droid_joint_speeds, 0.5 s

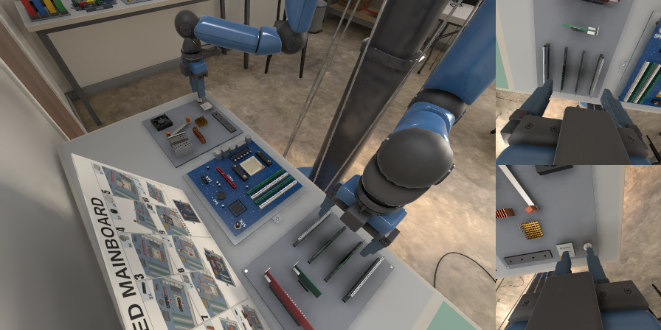R joints 37 -3 105 0 -102 -37, 351 -416 66, 0 1 -100, 0 -100 -1, 32. L joints 8 -3 116 0 -113 -8, 399 262 126, 0 0 -100, 0 -100 0, 94. Torso joints 786. Base. Camera 675 271 556, -40 -47 -78, -78 62 3

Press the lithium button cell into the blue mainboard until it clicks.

[0.09, 0.02, -0.18, 0.00, 0.16, -0.09, 0.65, 0.00, 0.00, 0.00, 0.00, 0.00, 0.00, 0.00, 0.000, 0.000, 0.000, 0.000]
